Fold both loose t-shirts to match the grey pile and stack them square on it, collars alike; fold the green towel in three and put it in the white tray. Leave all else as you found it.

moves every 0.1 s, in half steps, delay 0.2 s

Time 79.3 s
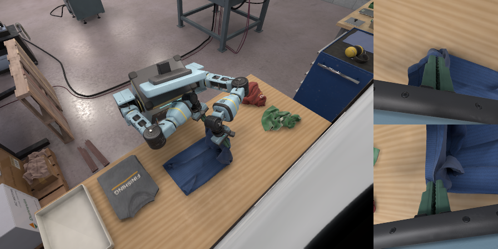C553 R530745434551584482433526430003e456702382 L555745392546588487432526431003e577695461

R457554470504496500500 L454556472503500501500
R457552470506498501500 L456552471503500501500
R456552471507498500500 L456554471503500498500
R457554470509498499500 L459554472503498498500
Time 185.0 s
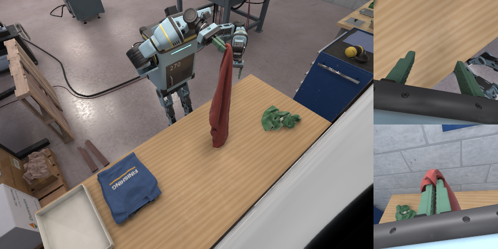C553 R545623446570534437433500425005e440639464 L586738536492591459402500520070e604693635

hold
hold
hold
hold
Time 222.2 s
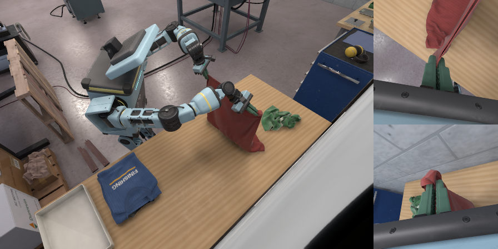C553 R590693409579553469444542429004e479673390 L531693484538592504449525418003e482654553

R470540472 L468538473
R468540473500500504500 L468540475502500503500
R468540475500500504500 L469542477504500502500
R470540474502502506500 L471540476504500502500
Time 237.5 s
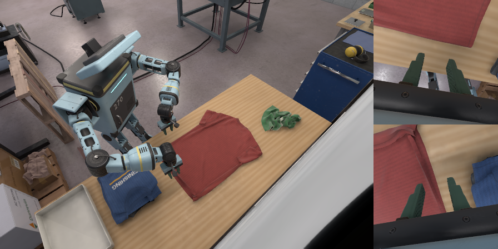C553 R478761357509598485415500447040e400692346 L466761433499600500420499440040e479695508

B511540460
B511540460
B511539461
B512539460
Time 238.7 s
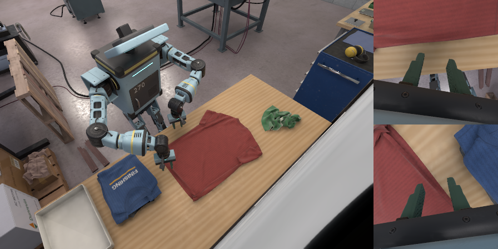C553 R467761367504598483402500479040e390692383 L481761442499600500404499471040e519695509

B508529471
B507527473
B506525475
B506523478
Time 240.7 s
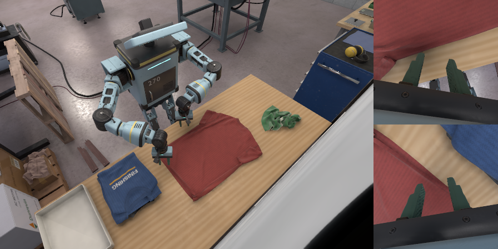C553 R462761374500598483400500500040e390692407 L492761445499600501400499491040e543695503

R500558500501500502500e492578477 L500556500e520612487
R499556498e492578479 L500556500500500500500e515610490
R499542498e490568485 L502544499e511592491
R502532499e491560486 L502536499499500498500e508576490
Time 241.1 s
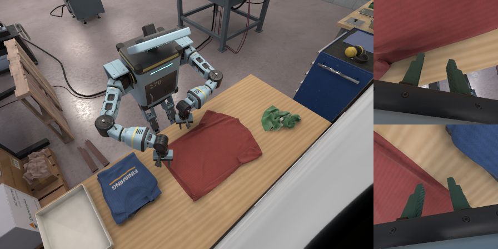C553 R462772375498599485400498500040e390705403 L492771446498600503400498491040e546713501

R503528498499500498500e493556488 L502532499e505572490
R502532499e494558490 L500534500499500498500e504574491
R502534499499500498500e495562492 L501534497e500576493
R501528497e496560493 L501530497499500498500e497574492
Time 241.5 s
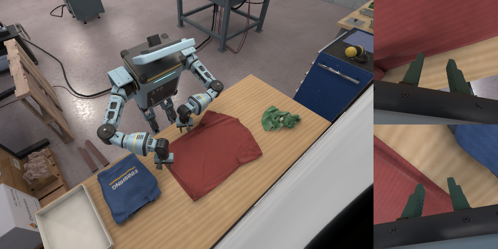C553 R462780375499599484400499500040e388719400 L492780446498600502400498491040e548732499

R501518497497500499500e496554493 L502522499498500497500e495570492
R502504499497500499500e498536497 L502506499e492550495
R502494499e500514500
hold
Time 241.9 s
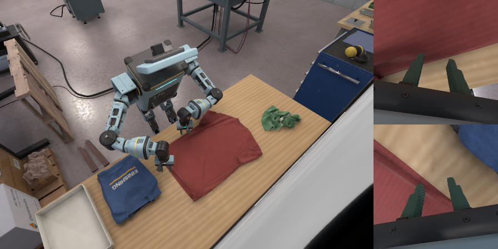C553 R462786375500599483400499500040e387732399 L492786445499600501400499491040e547748497

L498506501500500500500
L500504500
R499504503500498500500 L502502503
R491504520500488500500 L523502526500490500500e534484521
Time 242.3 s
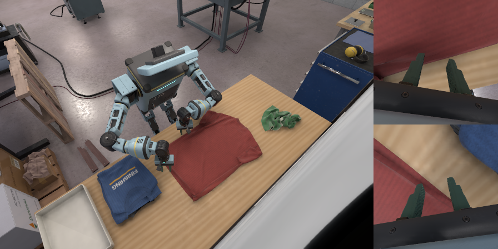C553 R462785374500598482400500500040e387733399 L492785445500600501400500491040e546750497

R484504538499478498500 L548502553500480500500e570462543
R481504548499472498500 L563500569500474500500e585448560
R482506549500470500500 L563500574500474500500e574464569
R482506549500470500500 L562500572500474500500e563488576
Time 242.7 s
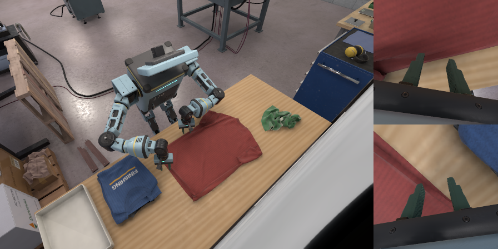C553 R461786378502598482400500492040e384733399 L497786450500600500401500484040e554746501

R480508551498470501500 L561502570501474502500e554500582
R480506551497470499500 L564502571501474502500
R482504549499470498500 L563500569500474500500
R479506549500470500500 L561502570502474499500
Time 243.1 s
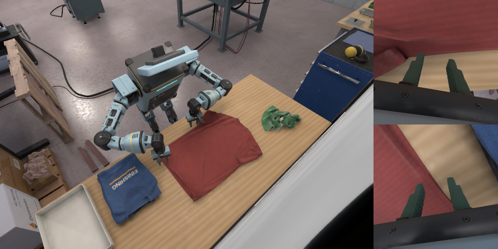C553 R457787389506598482405500470040e377733401 L511786466499600500406499465040e568742517

R479506549500470500500 L561502570502474499500
R482506549500470500500 L563502569502474499500
R482506549500472500500 L560502569502476499500
R487512539497482499500 L544510558500484500500
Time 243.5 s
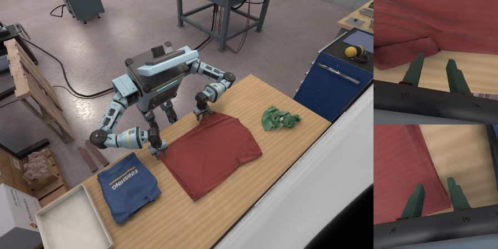C553 R453788400511598483414500449040e370733403 L524786480500600499415499448040e577741537

R490522525495494496500 L524520546
R493528519495500496500 L514526536
R493528519495500496500 L512526535501500497500
R494526520495500496500 L514526536
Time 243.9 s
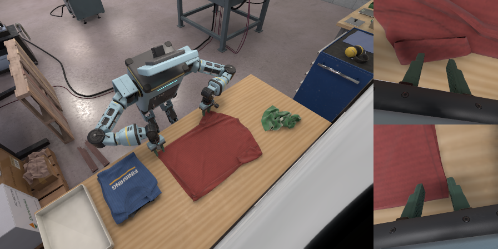C553 R450790408514597482422500438040e366734405 L534788493499600499422499438040e580740556

R492526521495500496500 L515526538
R493528519494500494500 L514526536
R493526519494500494500 L512524535497500499500
R496516512 L508516523
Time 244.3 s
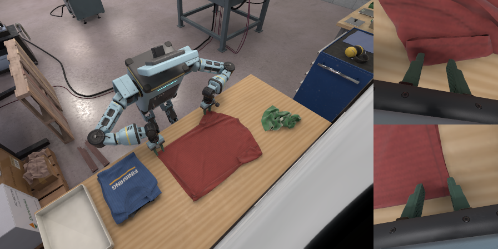C553 R448796413517596478422500438040e365736406 L537794500501600499422500438040e579739566

R499506506 L504506510500500500500
hold
hold
R500502500 L500506500
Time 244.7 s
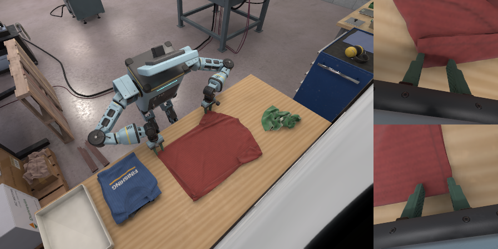C553 R447800416519595476422500438040e364738407 L539797506501600498422499438040e578738573

R498504501500502500500 L500512500
R497506502 L500516500
R497506502 L500516500
hold
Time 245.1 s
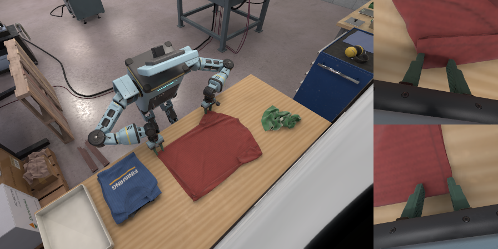C553 R447800415519595476421500438040e364738407 L539798505501600499422500438040e578739573

hold
L500500500
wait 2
R502502499 L500502500
R502504499 L500504500
R502506499 L500506500
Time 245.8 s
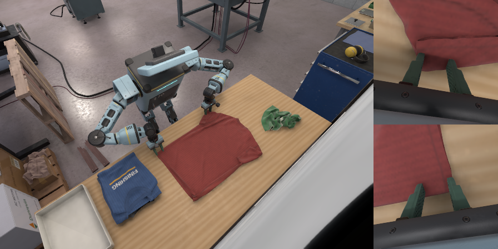C553 R447801416519595476421500438040e363739408 L539800505501600498422500438040e578740573

R502506499 L500506500
R500506500 L500506500
R500504500 L500506500
R501504497
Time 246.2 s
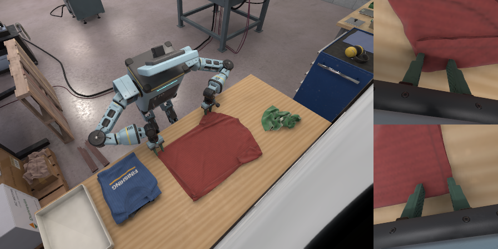C553 R447802415519595476421500438040e364739408 L539801505501600498422499438040e578740573

R501506497 L500504500
hold
L500504500502500499500
hold
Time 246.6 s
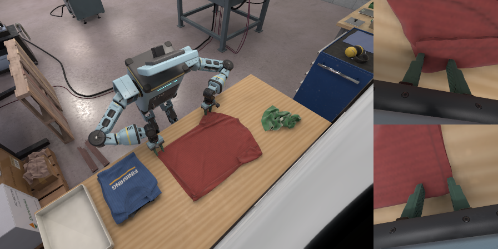C553 R447802415519595476421500438040e364739408 L539802505501600498422499438040e578741573

hold
R500504500500500500490 L500504500500500500490
R500506500500500500490 L500504500500500500490
R500506500501500502490 L500504500500500500490
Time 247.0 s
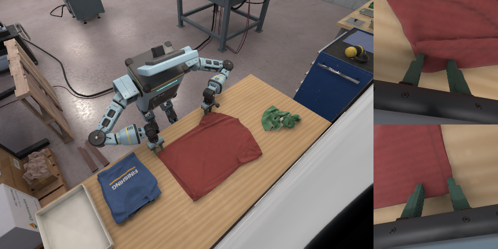C553 R447802415519595476421500438040e364739408 L539802505501600499422500438040e578741572

R500506500503500501490 L501504502500500500490
R500506500502500499490 L501504502500500500490
R499504498500500500490 L500506500500500500490
R499506498500500500490 L500506500500500500491
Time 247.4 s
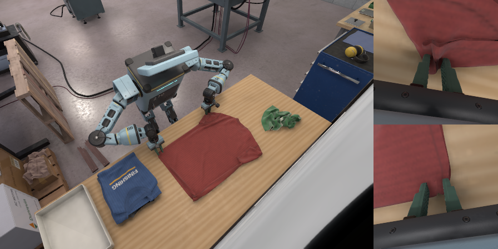C553 R448802415519595476422500438021e364739407 L539802505501600498422500438018e578741573

R499506498501500502492 L500504500501500502494
R500506500501502502494
R500506500 L503506501
R500506500500500500500
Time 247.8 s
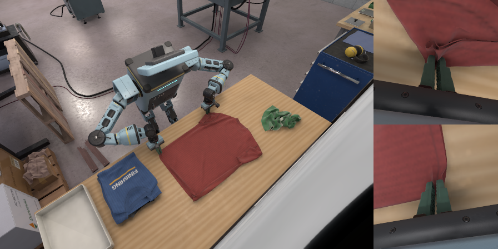C553 R447802415519595476422500438003e364739408 L539802505501600498421500438006e578741573

hold
L500506500502500499490
hold
hold
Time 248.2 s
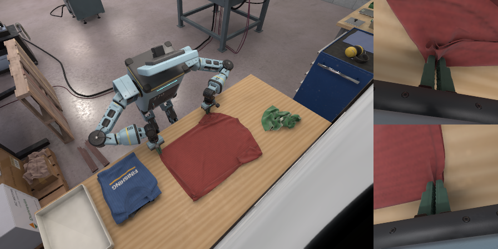C553 R447802415519595476421500438003e364739408 L539802505501600498421499438005e578741573

L503504501500500500500
hold
L501506502
hold
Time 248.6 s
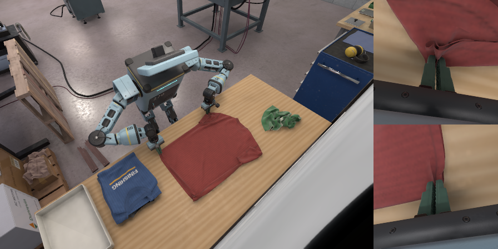C553 R447802415519595476421500438003e364739408 L539802505501600498421500438005e578741572

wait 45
R499502498 L502504499
R499498498504500502500 L503500498503500501500
R501496497 L505498497
R501494497502500503500 L505496497
R499494498502500503500 L503494498501498502500
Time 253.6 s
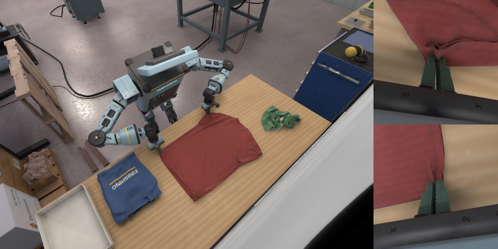C553 R447802415519595477422500438003e364739407 L539802505501600499421500438005e578741572

R501492497504500502500 L505490497
R508486490506500506500 L514478484504500502500
R514478481511500510500 L523466473505500504500
R518476477514500510500 L526460467505500504500
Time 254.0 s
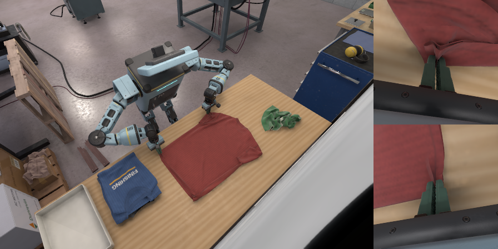C553 R447801415517596479422500438003e364738407 L540800504500600500422500438005e578740572

R518474477514500510500 L526460467505500504500
R518474479512500511500 L526460467505500504500
R518474479512500511500 L526460467505500504500
R519474478512500511500 L528460466505500504500
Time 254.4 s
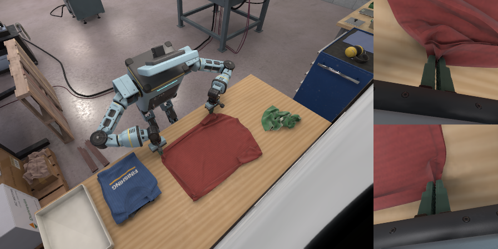C553 R451796410510599487421500438003e370737404 L545792498497600503422500438005e579738566

R518474477513500509500 L526460467507500503500
R519474478513500509500 L527460468507500503500
R517474478512500511500 L527460468504500502500
R517472478512500511500 L526460467504500502500
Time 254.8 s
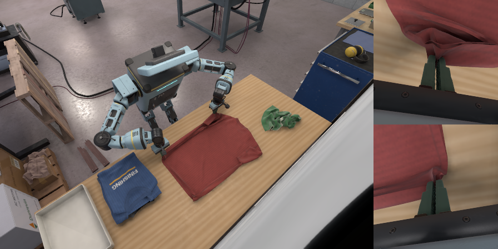C553 R455790405503600497421500438003e377735401 L551784491494600507422500438005e581736559

R518476479514500510500 L526464467505500504500e503480467
R518492479515500512500 L526486470507500507500e500486467
R518508479515500512500 L523512473510500508500e499494468
R518518479516500514500 L522526474511500507500e498494463
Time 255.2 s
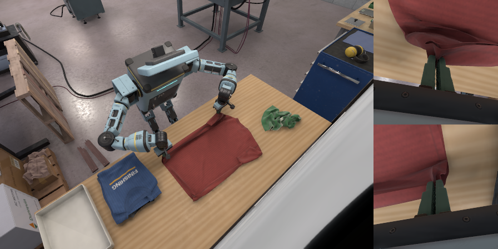C553 R459784401495600507421500438003e385734399 L556775484492599511422500438005e581732552

R515518479516500514500 L522524472510500508500e496496464
R516520480515500512500 L522528474510500508500
R516522480515500512500 L522534474511500510500
R514524481516500514500 L522538474513500509500
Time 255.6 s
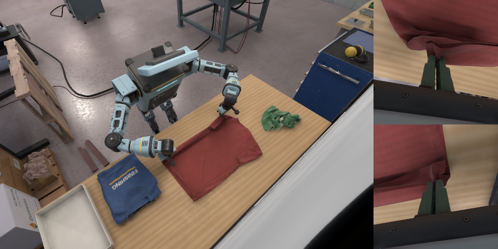C553 R462787396486597519421500438003e394735398 L561778478485597518422500438005e580731544

R515524483516500514500e553498502 L522536474511500507500
R517524482515500512500e556490502 L522536474510500508500e486502452
R516522480515500512500e559494508 L522536474511500510500e484494449
R516522480515500512500e566498510 L523534473511500510500e480500442
